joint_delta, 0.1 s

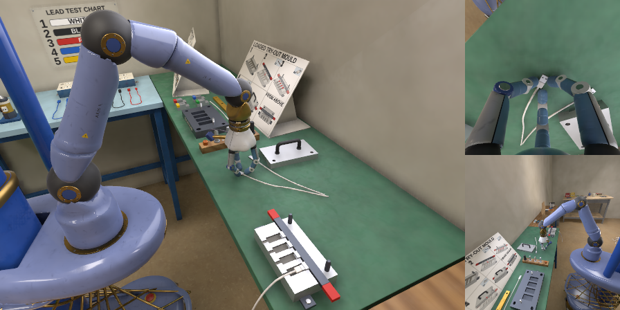R joints -6 22 15 107 -8 52 -17, 472 138 15, 1 -1 -100, 74 67 0, 17, tips 0 -16 146, 15 9 146, -14 9 147. Torso joints 427. Base. Camera 387 -556 532, 7 83 -55, 99 -11 -4

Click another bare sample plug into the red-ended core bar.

R500501500501500497500492t500503500i496498500m504498500 B500500500
